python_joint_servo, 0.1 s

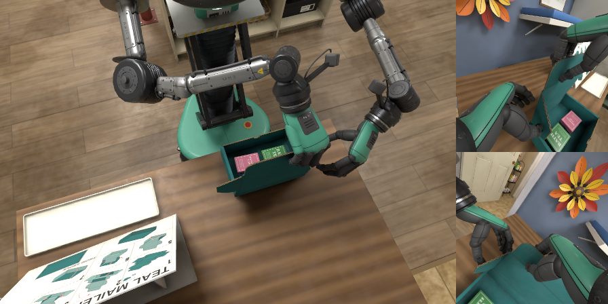R joints 64 14 -57 96 25 -87 49, 551 43 1037, 12 2 -99, 97 19 12, 0, tips 16 41 124, 22 54 126, 4 51 124, -13 48 122, -27 49 109. L joints 40 37 -31 84 89 -63 6, 546 116 962, -27 -65 -71, -92 39 -1, 51, tips 14 -15 124, 21 -80 126, 4 -80 125, -12 -80 121, -27 -83 109. Torso joints 304. Base. Camera 700 -198 1598, -35 12 -93, 32 95 1
right.servo_j([1.109, 0.239, -1.000, 1.680, 0.436, -1.522, 0.855])
right.gripper.move(0.000)
right.move_thumb(0.016, 0.041, 0.124)
right.move_index(0.022, 0.054, 0.126)
right.move_middle(0.004, 0.051, 0.124)
right.move_ring(-0.013, 0.048, 0.122)
right.move_little(-0.027, 0.049, 0.109)
left.servo_j([0.702, 0.644, -0.534, 1.458, 1.554, -1.093, 0.106])
left.gripper.move(0.051)
left.move_thumb(0.014, -0.015, 0.124)
left.move_index(0.021, -0.080, 0.126)
left.move_middle(0.004, -0.080, 0.125)
left.move_ring(-0.012, -0.080, 0.121)
left.move_little(-0.027, -0.083, 0.109)
torso.move(0.304)
base.move(0.000, 0.000, 0.000)

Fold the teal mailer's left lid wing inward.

right.servo_j([1.105, 0.239, -1.004, 1.673, 0.434, -1.517, 0.856])
right.move_thumb(0.019, 0.073, 0.107)
right.move_index(0.019, 0.031, 0.115)
right.move_middle(0.004, 0.042, 0.119)
right.move_ring(-0.011, 0.043, 0.119)
left.servo_j([0.694, 0.645, -0.537, 1.476, 1.547, -1.086, 0.121])
left.gripper.move(0.055)
left.move_thumb(0.015, -0.011, 0.124)
left.move_middle(0.004, -0.081, 0.125)
left.move_ring(-0.012, -0.081, 0.121)
